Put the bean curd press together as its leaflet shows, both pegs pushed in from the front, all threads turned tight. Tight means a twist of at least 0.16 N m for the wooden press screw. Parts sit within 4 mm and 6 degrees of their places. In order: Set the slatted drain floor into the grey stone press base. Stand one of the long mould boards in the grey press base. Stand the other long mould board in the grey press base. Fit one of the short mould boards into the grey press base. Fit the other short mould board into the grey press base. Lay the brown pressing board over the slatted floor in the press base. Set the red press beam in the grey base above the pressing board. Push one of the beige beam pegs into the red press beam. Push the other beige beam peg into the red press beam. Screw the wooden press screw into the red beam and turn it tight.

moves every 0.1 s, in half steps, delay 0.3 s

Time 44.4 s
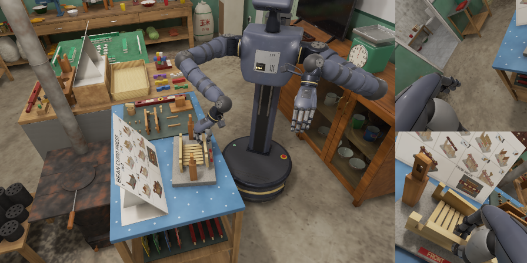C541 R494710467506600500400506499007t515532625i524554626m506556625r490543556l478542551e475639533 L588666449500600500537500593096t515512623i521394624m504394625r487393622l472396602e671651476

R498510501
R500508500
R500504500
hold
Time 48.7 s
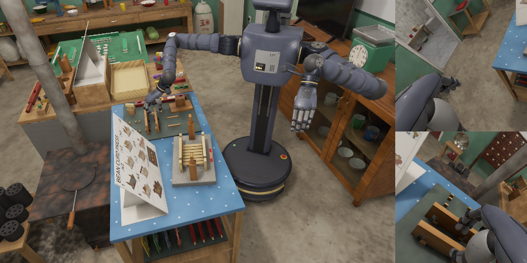C541 R426714538498600500402498479032t515523625i524571626m506571626r490540566l479539559e454648622 L588666449500600500537500593096t515512623i521394624m504394625r487393622l472396602e671650476

R500520500t500505500i500493500m500494500
Rt500506500i500493500m500494500
Rt500506500i500493500m500494500
Rt500501499i500496499m500494499
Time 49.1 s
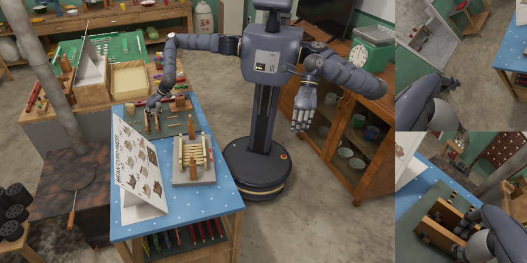C541 R426720538498600500402498479016t515531625i524562626m506563626r490540566l479539559e454647621 L588666449500600500537500593096t515512623i521394624m504394625r487393622l472396602e671650476

Rt500505498i499496498m500498498
Rt501511497i499495498m500498498r500500499l500500499
R500500500t502516495i499495498m499497498r500500497l501500497
Ri499494498m499495498
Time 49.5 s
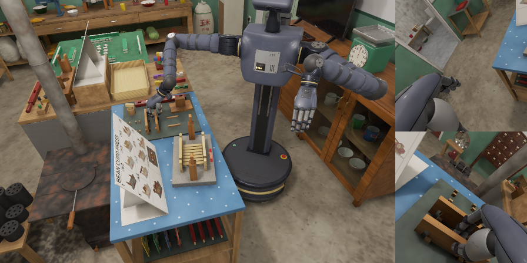C541 R426721537498600500402498479009t515532625i524556626m507557626r490540566l479539559e453647620 L588666449500600500537500593096t515512623i521394624m504394625r487393622l472396602e671650476

Rr500500497
Rt501513496i498492497m500494497r500500497l501500497
R500494500
R500480500r500500497
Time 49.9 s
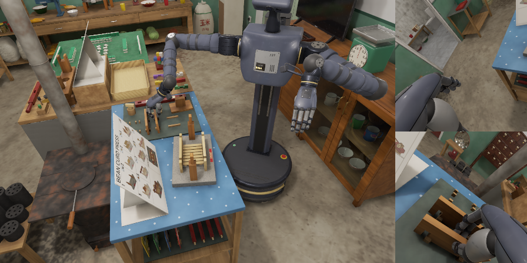C541 R426721537498600500402498479007t515535625i525557626m506558625r490540563l479539557e453647620 L588666449500600500537500593096t515512623i521394624m504394625r487393622l472396602e671650476

R502464499r500501497l500500498
R505448493501496497500
R508438485501490497500
R517438464500480496500r500501498l500501499
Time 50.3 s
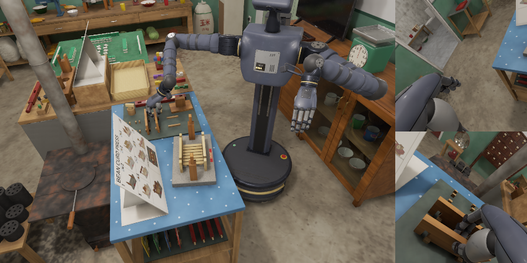C541 R426718537498600500402498479007t515535625i524557626m507558625r490540560l480539554e454648622 L588666449500600500537500593096t515512623i521394624m504394625r487393622l472396602e671650476

R524444444500472496500
R528450435500466496500
R529456432501464493500t502513496r499501499l500501499
R531460431501464493500
